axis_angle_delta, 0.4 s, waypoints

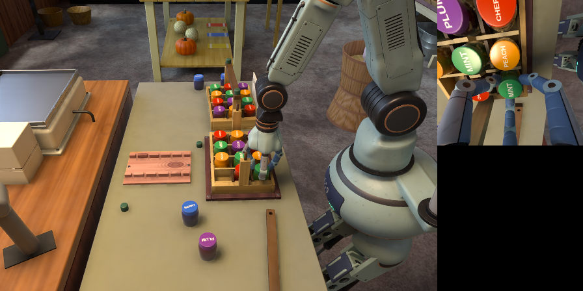R 278 -4 60, 0 1 -100, -80 60 1, 34, tips 0 -25 146, 22 13 146, -22 12 146. Base. Camera 436 700 715, -4 -78 -63, -100 4 1

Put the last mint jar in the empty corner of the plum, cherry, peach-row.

position: 0.0 0.0 0.0; gripper: 4.2; thumb: 0.0 -0.5 0.1; index: 0.4 0.2 0.0; middle: -0.4 0.2 0.0
base: 0.0 0.0 0.0
